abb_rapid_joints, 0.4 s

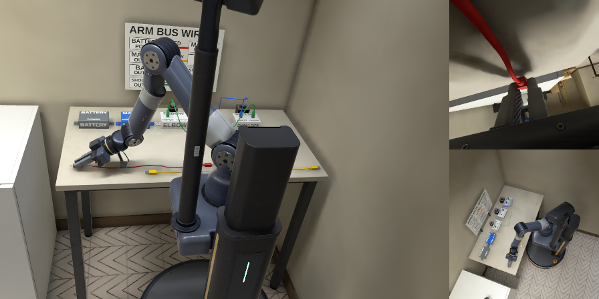R joints -51 55 102 127 41 22, 301 487 24, 0 83 -55, -100 0 0, 12. Torso joints 483. Base. Camera -865 347 911, 78 -27 -56, -22 -96 15
MoveAbsJ [-51.2,55.4,102.0,126.8,40.6,21.7], vmax, fine, tool0;
g_MoveTo 11.9;
Set_torso [483.2];
Set_base [0.0,0.0,0.0];

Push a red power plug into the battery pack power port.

MoveAbsJ [-45.8,46.6,94.5,87.5,34.8,56.0], vmax, fine, tool0;
g_MoveTo 0.3;
